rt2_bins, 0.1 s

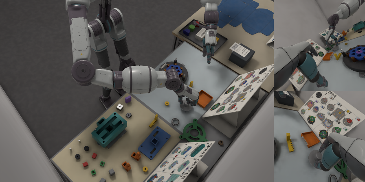R 748 -39 901, 0 0 -100, 80 60 0, 25, tips 22 27 153, 22 89 155, 9 55 93. L 621 259 968, 37 -34 -87, -64 58 -50, 73, tips 21 6 153, 21 -122 154, 9 -54 93. Base. Camera 1150 -829 2249, -40 38 -83, 66 75 3

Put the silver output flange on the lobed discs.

0 128 128 128 128 128 128 208 129 130 128 128 125 128 128 128 128 128 128 128 128 128 128 97 128 128 128 128 128 128 128 128 128 128 128 128
